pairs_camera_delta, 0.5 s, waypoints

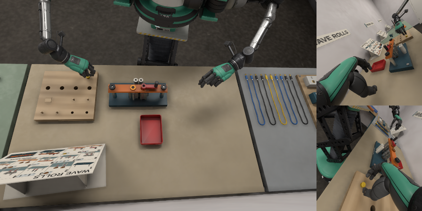R -378 -172 966, -9 40 91, 99 11 4, 32, tips 16 23 124, 24 71 125, 7 70 125, -10 40 66, -21 40 59. L 228 -107 890, -50 57 65, 69 -19 70, 50, tips 15 -14 124, 24 -79 126, 6 -79 126, -10 -41 66, -22 -39 59. Base. Camera 924, 9 -40 -91

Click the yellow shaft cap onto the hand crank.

R: position x=-2 y=+13 z=+26 rotation rx=+0.1 ry=+0.0 rz=+0.0 grip=-1 thumb thumb_x=+0 thumb_y=+0 thumb_z=+0 index index_x=+0 index_y=+1 index_z=+0 middle middle_x=+0 middle_y=+0 middle_z=+0 ring ring_x=+0 ring_y=+0 ring_z=+0 little little_x=+0 little_y=+0 little_z=+0 | L: grip=+1 thumb thumb_x=+0 thumb_y=+0 thumb_z=+0 index index_x=+0 index_y=-1 index_z=+0 ring ring_x=+0 ring_y=+0 ring_z=+0 little little_x=+0 little_y=+0 little_z=+0 | base forward=+0 left=+0 turn_left=+0.0
